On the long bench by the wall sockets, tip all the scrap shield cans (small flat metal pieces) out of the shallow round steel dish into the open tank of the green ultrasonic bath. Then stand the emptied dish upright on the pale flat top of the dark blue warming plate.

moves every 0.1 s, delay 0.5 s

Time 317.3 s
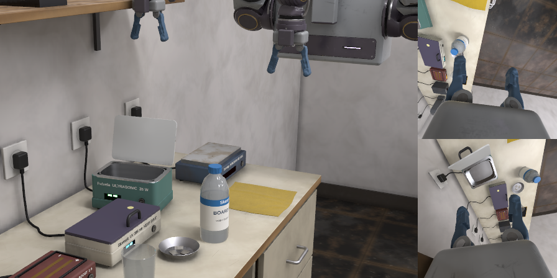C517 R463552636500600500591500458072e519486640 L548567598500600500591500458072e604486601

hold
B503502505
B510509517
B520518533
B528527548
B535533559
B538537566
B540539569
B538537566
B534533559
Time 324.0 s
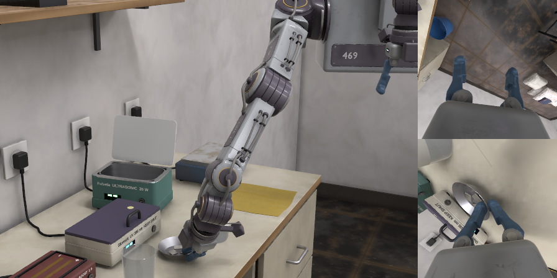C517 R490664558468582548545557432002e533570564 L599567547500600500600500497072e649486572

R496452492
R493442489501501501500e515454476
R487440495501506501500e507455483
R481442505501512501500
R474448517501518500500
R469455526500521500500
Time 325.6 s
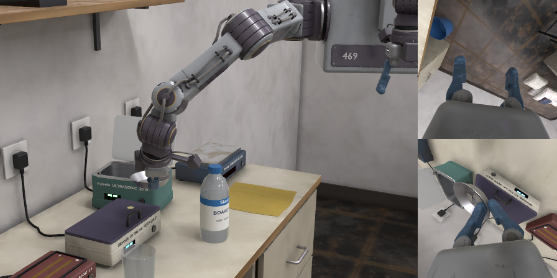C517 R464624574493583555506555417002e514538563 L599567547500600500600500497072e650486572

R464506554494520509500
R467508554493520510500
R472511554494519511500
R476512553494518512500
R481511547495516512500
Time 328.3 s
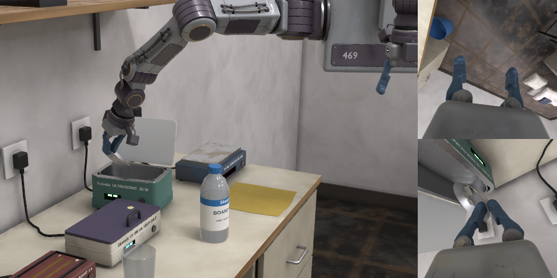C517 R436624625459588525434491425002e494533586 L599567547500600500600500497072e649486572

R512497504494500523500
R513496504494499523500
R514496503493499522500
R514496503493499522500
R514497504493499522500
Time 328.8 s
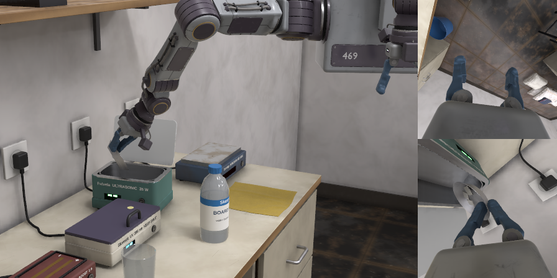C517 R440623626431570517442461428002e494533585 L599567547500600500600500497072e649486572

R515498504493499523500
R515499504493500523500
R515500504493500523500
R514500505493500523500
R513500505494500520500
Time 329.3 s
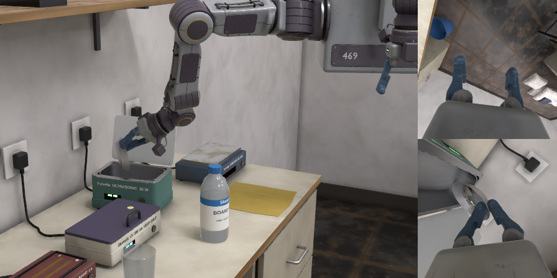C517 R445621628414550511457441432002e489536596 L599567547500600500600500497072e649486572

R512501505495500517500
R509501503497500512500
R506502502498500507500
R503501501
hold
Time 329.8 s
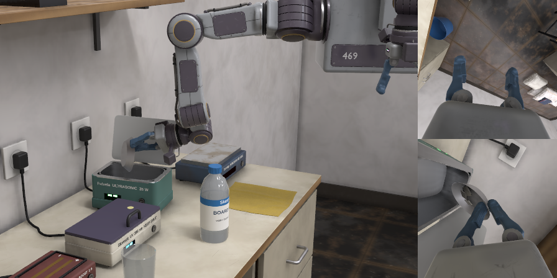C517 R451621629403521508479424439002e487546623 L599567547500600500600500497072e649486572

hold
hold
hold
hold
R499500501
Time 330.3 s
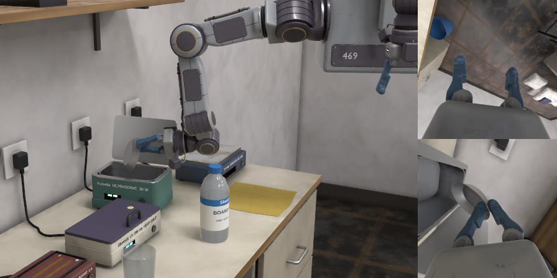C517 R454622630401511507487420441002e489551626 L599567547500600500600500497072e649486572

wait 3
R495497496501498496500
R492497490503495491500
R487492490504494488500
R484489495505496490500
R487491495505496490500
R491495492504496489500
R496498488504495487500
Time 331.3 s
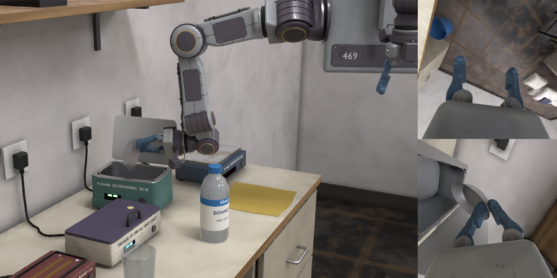C517 R453621630401513506486421441002e488549624 L600567547500600500600500497072e649486572

R498497486506494485500e503476460
R498495486508493483500e508476451
R500494487510493481500
R504496487510493480500
R510498488511493479500
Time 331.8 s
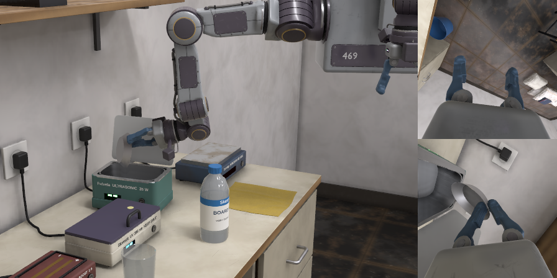C517 R448618627404528501478427435002e487538612 L599567547500600500600500497072e649486572

R514500489511493479500
R519501490512493480500
R523503491512493480500
R526504493512493480500
R529505494513493480500
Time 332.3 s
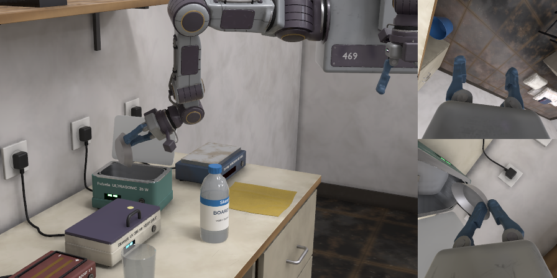C517 R448616621414551496469442424002e492531589 L599567547500600500600500497072e649486572

R532506496513493481500
R535508498513493481500
R537509500514494481500
R539510501514494481500
R541511503515494482500
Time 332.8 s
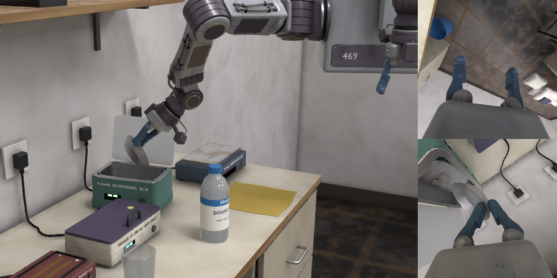C517 R457617617433574500463467413002e502532574 L599567547500600500600500497072e649486572

R542511505515493482500e518506484
R543512508515493482500
R543512510516494483500
R543512512516494483500
R542513515517494483500
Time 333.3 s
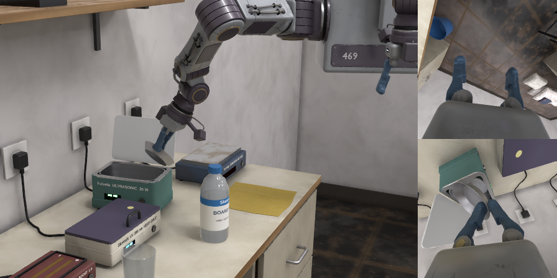C517 R473621617457589512468497405002e509531567 L599567547500600500600500497072e649486572

R541513517517494483500
R540512520517493484500
R537512524517493485500
R534511526517493485500
R528509526516494487500
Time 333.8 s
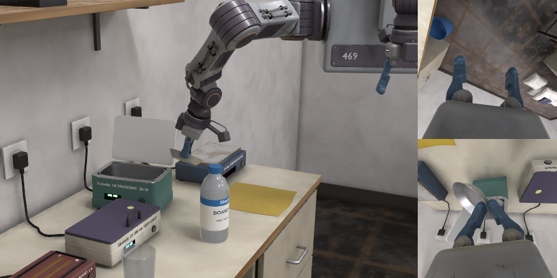C517 R489626620475593527478522405002e517536561 L599567547500600500600500497072e649486572

R522507524513495489500
R514505518509497493500
R508503513505498496500
R503501506503499498500
R501500503
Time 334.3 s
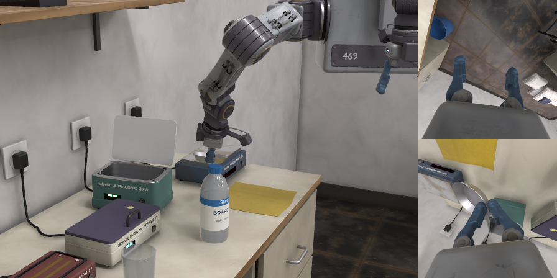C517 R505631630492587548495548412002e522545558 L599567547500600500600500497072e649486572

hold
hold
B499500499
B492499497
B478497493
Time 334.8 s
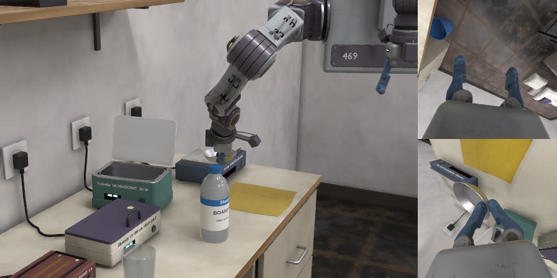C517 R510632636497582557503557418002e524549559 L599567547500600500600500497072e649486572

B464496489
B452495485
B445494482
B443494481
B446494482
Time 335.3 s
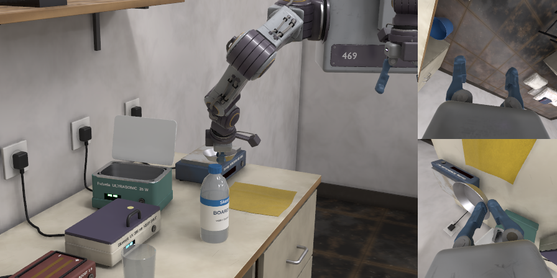C517 R510632640498582557502557418002e523549564 L598566550500600500600500496072e649486576

B453495484
B464496488
B478497493
hold
hold
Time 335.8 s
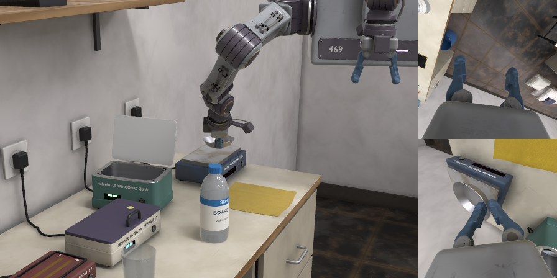C517 R509632680502582557496557418002e517549598 L591567584500600500599500489072e644486602

hold
hold
hold
hold
R489511505
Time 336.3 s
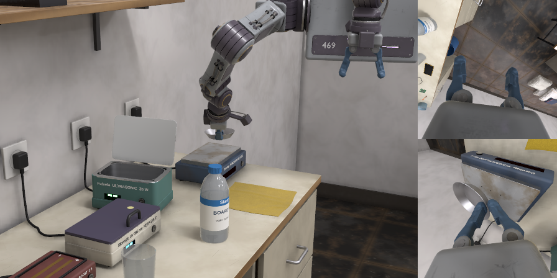C517 R509632689503582557495557418002e515549611 L590567592500600500599500487072e642486612

R480522509
R479528509
R485527507
R492523503
R496519501500500500500
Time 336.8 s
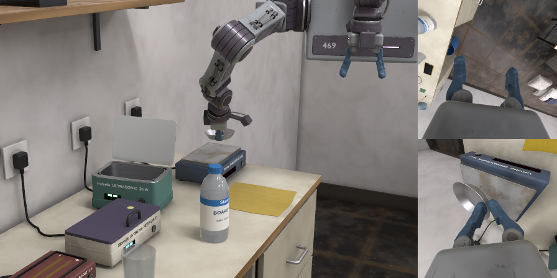C517 R508634689503582557495557418002e515550611 L590567591500600500599500487072e642486612

R498514500
R499510500
hold
R500503500
hold
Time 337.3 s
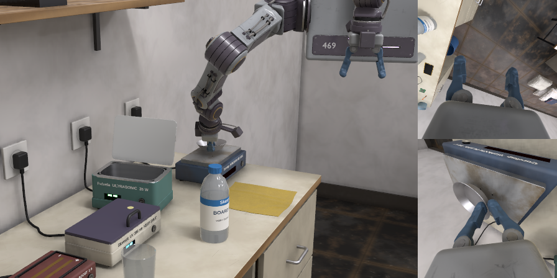C517 R503644692503582557495557418002e512558616 L590567592500600500599500487072e642486612

hold
hold
hold
hold
R500500499
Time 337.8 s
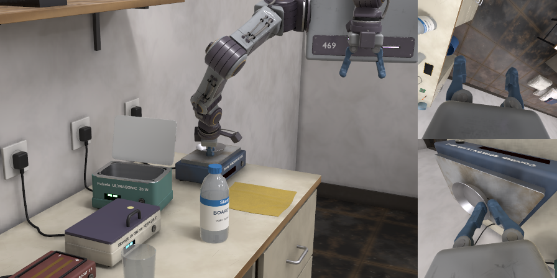C517 R503646692503582557495558418002e512560617 L590567592500600500599500487072e642486612

R500500498
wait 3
R500500500500500500510
R500500500500500500508
hold
hold
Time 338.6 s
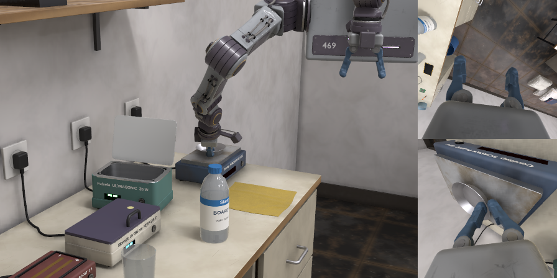C517 R503646691503582557495557418002e512560617 L590567592500600500599500487072e642486612

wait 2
R500498499
R500488494
R499474488500500499540
R499459484500500499540
R499447484500500500540
R499440487500500500540e509449484
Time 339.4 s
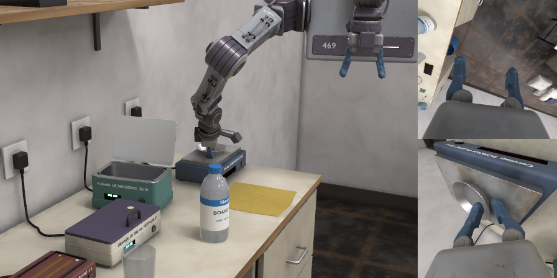C517 R503646691503582557495557418014e512560617 L590567592500600500599500487072e642486612

R500441491500500500540
R500457496500500500535
R501476499
hold
hold
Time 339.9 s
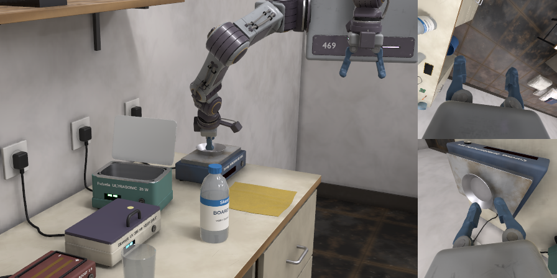C517 R502632686503582557495557418033e513544611 L590567592500600500599500487072e642486612

hold
R500500500
hold
hold
hold
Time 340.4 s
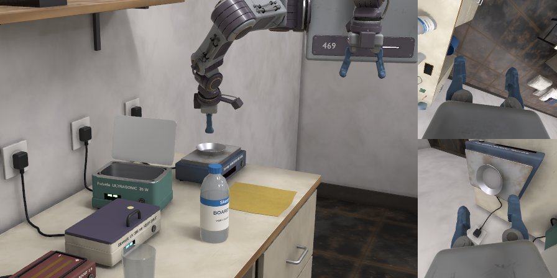C517 R502619685503582557495557418072e515535609 L590567592500600500599500487072e642486612

hold
hold
hold
hold
hold
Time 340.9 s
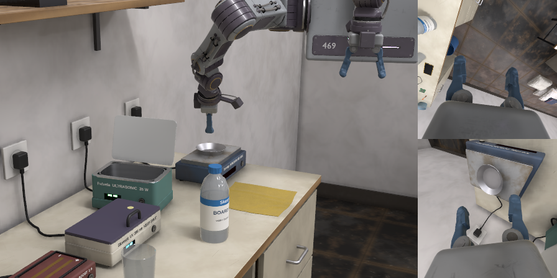C517 R502619685503582557495557418072e515535609 L590567592500600500599500487072e642486612

hold
hold
hold
hold
hold
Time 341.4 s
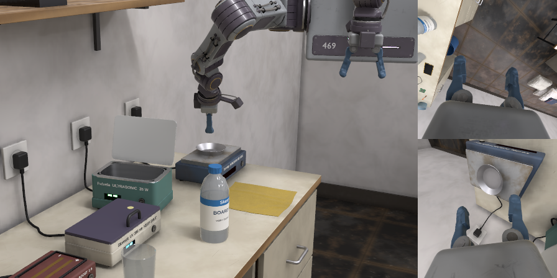C517 R502619685503582557495557418072e515535609 L590567592500600500599500487072e642486612

done
